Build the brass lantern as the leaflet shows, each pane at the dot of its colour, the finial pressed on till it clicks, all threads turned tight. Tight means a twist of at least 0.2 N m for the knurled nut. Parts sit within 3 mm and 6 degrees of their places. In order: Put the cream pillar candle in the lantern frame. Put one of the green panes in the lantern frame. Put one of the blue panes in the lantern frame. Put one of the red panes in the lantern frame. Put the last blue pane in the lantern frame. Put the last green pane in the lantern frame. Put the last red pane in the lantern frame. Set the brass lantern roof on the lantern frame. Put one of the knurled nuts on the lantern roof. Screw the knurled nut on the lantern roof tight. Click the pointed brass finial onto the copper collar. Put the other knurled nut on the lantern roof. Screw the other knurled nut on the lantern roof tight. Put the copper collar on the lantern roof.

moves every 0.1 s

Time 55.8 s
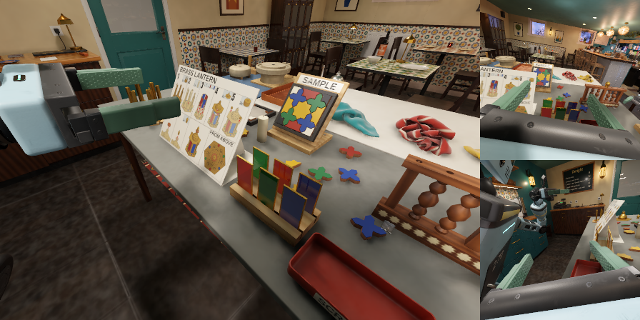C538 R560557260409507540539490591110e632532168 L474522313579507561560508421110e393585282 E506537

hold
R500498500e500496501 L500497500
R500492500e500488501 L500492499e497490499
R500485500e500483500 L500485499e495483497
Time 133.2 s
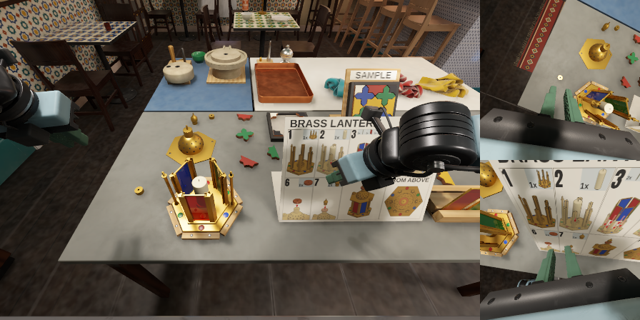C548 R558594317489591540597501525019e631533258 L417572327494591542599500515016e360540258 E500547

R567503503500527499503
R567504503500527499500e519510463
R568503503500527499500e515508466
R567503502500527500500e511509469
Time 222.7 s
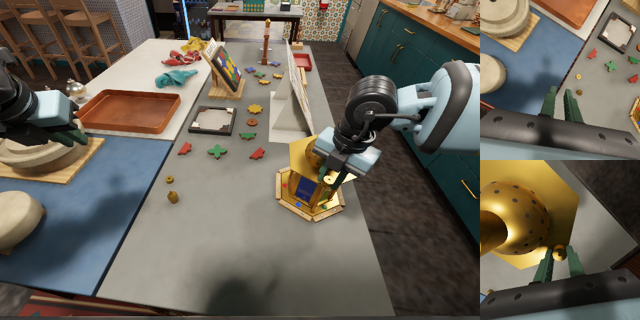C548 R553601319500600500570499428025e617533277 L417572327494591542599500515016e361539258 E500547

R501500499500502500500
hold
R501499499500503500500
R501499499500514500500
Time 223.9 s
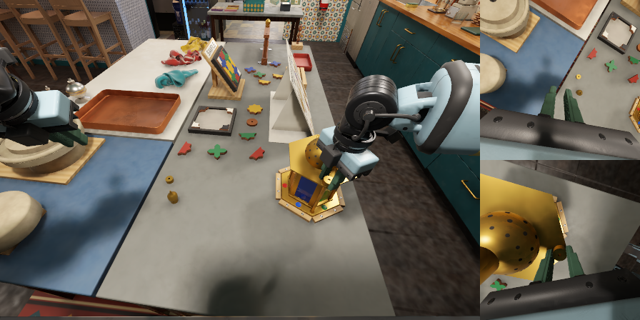C548 R553601319500600499533499406024e617534277 L417572327494591542599500515016e361539258 E500547

R501500499500507500500
hold
hold
R501500499500501500516
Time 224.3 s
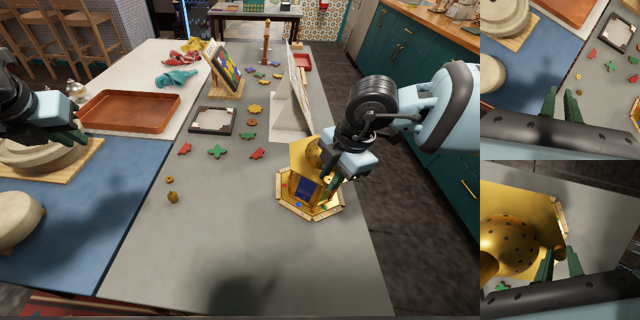C548 R554601319500600500528500404024e617534276 L417572327494591542599500515016e361539258 E500547

hold
hold
hold
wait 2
R500486500500499499500
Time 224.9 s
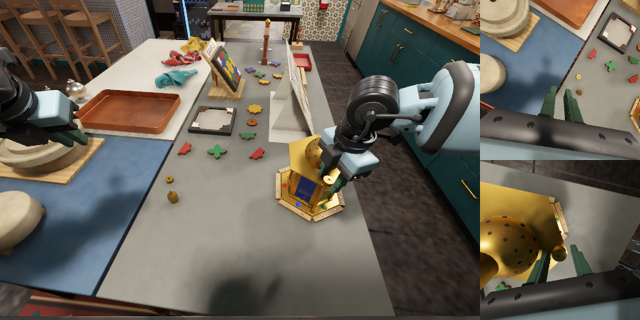C548 R554601319500600500527500404040e617534276 L417572327494591542599500515016e361539258 E500547

R497475500500496499500e496484500
R482484502503486499500e489489507
R466501504506476498503e478496517
R457512505507472498500
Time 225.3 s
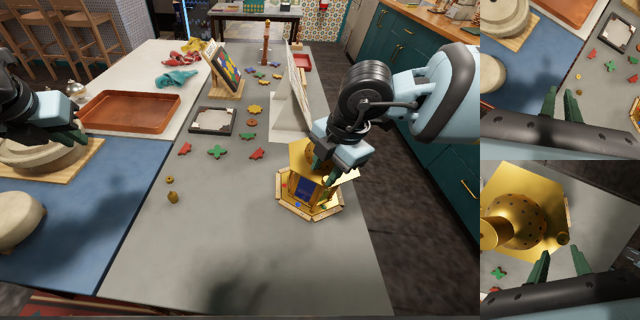C548 R546595320502600505546503411043e612530280 L417572327494591542599500515016e360539258 E500547

R455515506508472499500
R454514505508471500500
R454516504508471499500
R454516505508471499500
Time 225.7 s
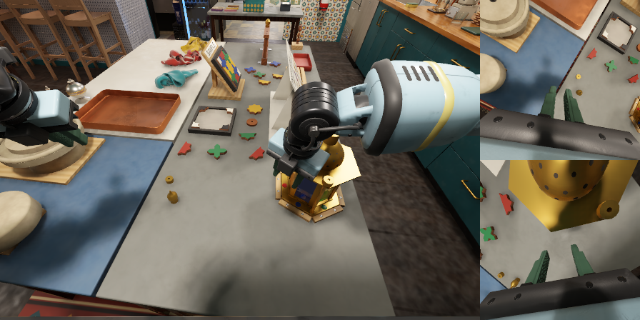C548 R526602322499599516580511441043e598532290 L417572327494591542599500515016e360539258 E500547

R454515505508471499503e466507515
R454515505508471499500e466505513
R454515505508472499500e466507511
R453515504508471500500e468509509
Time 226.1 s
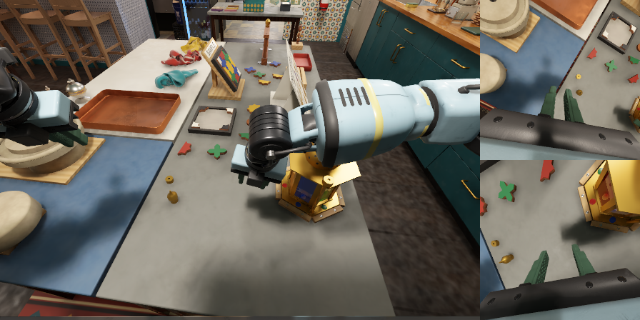C548 R508608325493597525596513477046e583536296 L417572327494591542599500515016e361539258 E500547

R453515504508471500503
R454516504508472499500
R453515504509471499500
R453515504508471499500
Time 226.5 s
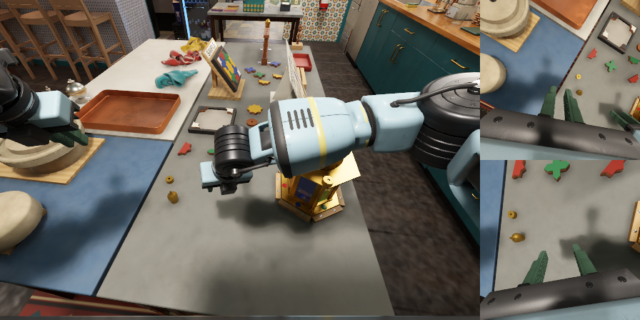C548 R484616328480593531595511528049e568541299 L417572327494591542599500515016e361539258 E500547

R454515504508472499500e467511501
R453515504508471500500e467511499
R455514503508472500503
R462511503507477499500
